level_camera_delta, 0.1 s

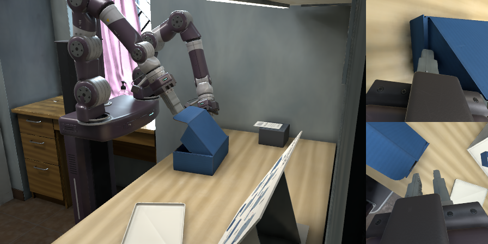R -26 297 1102, 50 86 -14, 39 -36 -85, 25. L 113 447 1320, 13 81 -57, -51 -44 -74, 0. Base. Camera 535, 0 30 96, 100 2 0

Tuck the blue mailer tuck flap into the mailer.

R517490525482482500525 L500508500501500500501 B500500500
